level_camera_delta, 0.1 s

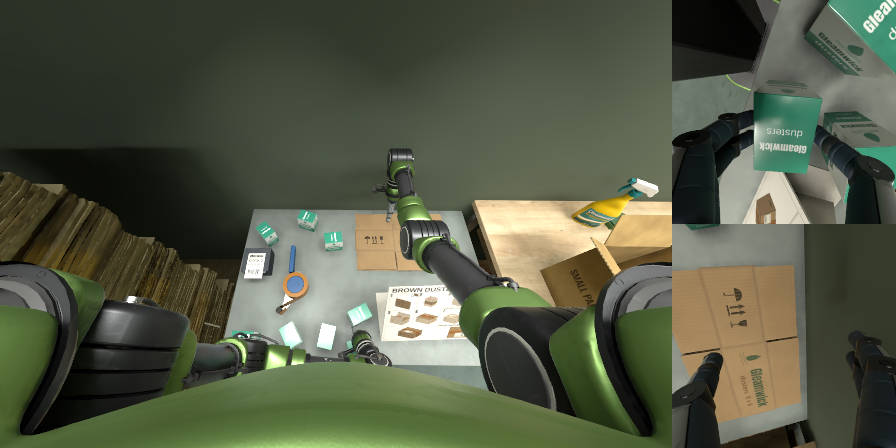R 221 800 566, 0 98 21, 0 -21 98, 126, tips 0 -75 146, 12 74 147, -12 74 147. L 85 937 23, -1 100 0, -30 0 95, 54, tips 0 35 146, 12 -35 147, -12 -35 147. Base. Head 0 60. Camera 1025, 0 87 50, 100 0 0

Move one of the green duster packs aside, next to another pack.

R500500500 L500500500500500500506t500503500i500496500m500496500 B500500500
